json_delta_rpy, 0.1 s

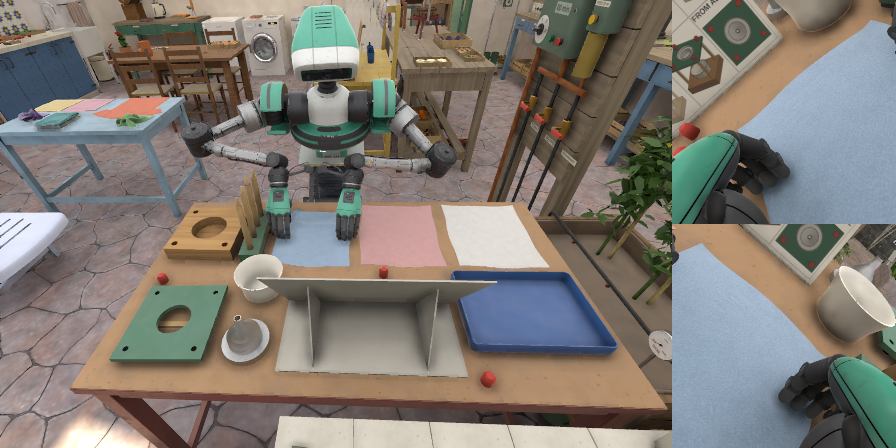R 482 -132 16, 0 2 -100, 100 4 0, 64, tips 15 7 124, 21 86 125, 4 86 125, -12 87 122, -27 86 110. L 491 55 16, -1 -3 -100, -99 16 0, 65, tips 16 -6 124, 21 -86 126, 4 -87 125, -12 -86 122, -28 -89 109. Base. Camera 1293 76 696, -77 -4 -63, -3 100 -3

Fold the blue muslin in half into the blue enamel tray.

{"right": {"position": {"x": -0.3, "y": 0.0, "z": -0.4}}, "left": {"grip": 0.67}}
